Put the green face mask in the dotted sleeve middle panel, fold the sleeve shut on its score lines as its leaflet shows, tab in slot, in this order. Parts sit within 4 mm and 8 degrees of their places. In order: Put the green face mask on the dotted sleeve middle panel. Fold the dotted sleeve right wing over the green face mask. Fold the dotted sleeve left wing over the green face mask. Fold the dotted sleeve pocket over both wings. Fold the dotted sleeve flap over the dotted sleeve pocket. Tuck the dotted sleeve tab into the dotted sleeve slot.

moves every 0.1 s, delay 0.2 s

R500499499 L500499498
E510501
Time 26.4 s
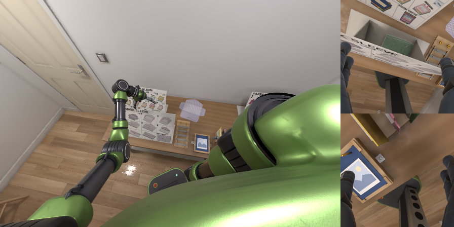C558 R602719313509599510576500434126t500425646i512574647m488574647e535658256 L455672373510599514598488514126t500575645i512426647m488426647e441638279 E477558

E535502
E566504
L499499499 E590506
E596507
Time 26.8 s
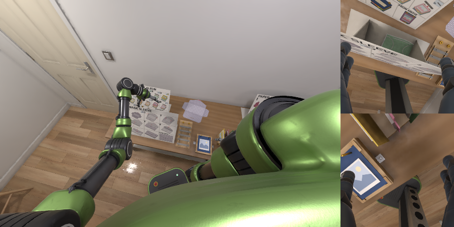C558 R605715311509599510572500431126t500425646i512574647m488574647e534654257 L460668378511599513599488509126t500575645i512426647m488426647e441635285 E482558

E580506
hold
hold
hold
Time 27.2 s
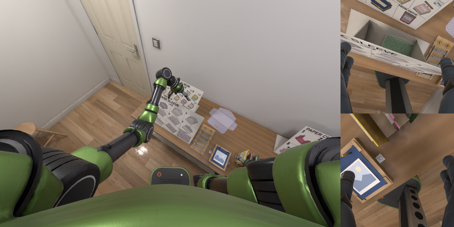C560 R622715274512599506542500409126t500425646i512574647m488574647e537654249 L513668389515599508595488473126t500575645i512426647m488426647e461635309 E503560

hold
hold
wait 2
R497483514499496499500t500506500i500494500m500494500 L494501501501496500500t500494500i500506500m500506500
R495467529497492497500t500512500i500488500m500488500 L489503503502493499500t500488500i500512500m500512500
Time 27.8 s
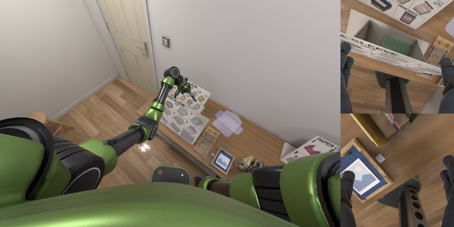C561 R626718253513599504534500406126t500425646i512574647m488574647e539658236 L527672377515599507593488464126t500575645i512426647m488426647e468638302 E506560

R492458544496489496500i500489500m500489500 L485504505503490499500t500488500i500512500m500512500
R488458552495487495500t500511499i500490499m500490499 L483505505503489499500t500489500i500511500m500511500
R483463556496486494500t500511500i500489500m500489500 L483504505503488499500t500489500i500511500m500511500
R480468559497485493500t500511500i500489500m500489500 L483504505503488499500t500489500i500511500m500511500
